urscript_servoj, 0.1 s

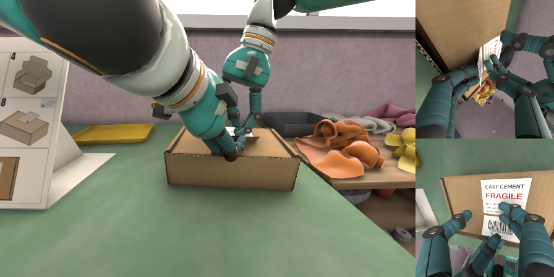R joints 96 48 -73 89 -81 71 -26, 524 -38 951, 3 31 -95, -7 -95 -32, 47, tips 0 -31 145, 12 32 149, -12 34 149. L joints 104 45 -99 126 -162 58 115, 474 -52 954, 66 -50 -56, 60 -10 80, 16, tips 0 16 145, 12 -17 146, -12 -16 147. Torso joints 462. Base. Head 0 22. Camera 199 0 1047, 93 0 -37, 0 -100 0
servoj([1.6740, 0.8336, -1.2814, 1.5465, -1.4130, 1.2428, -0.4475]) # right
rq_move(160) # right
set_thumb([0.000, -0.031, 0.145]) # right
set_index([0.012, 0.032, 0.149]) # right
set_middle([-0.012, 0.034, 0.149]) # right
servoj([1.8184, 0.7926, -1.7322, 2.2059, -2.8275, 1.0067, 2.0136]) # left
rq_move(222) # left
set_thumb([0.000, 0.016, 0.145]) # left
set_index([0.012, -0.017, 0.146]) # left
set_middle([-0.012, -0.016, 0.147]) # left
set_torso([0.462])
set_base([0.000, 0.000, 0.0000])
set_head([-0.0006, 0.3805])

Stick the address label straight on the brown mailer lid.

servoj([1.6623, 0.8345, -1.2819, 1.5400, -1.4107, 1.2372, -0.4589]) # right
rq_move(148) # right
set_index([0.012, 0.039, 0.149]) # right
set_middle([-0.012, 0.037, 0.149]) # right
servoj([1.8180, 0.7929, -1.7335, 2.2047, -2.8255, 1.0071, 2.0131]) # left
rq_move(224) # left
set_thumb([0.000, 0.017, 0.145]) # left
set_index([0.012, -0.016, 0.146]) # left
set_base([0.000, 0.000, -0.0003])
set_head([0.0017, 0.3807])
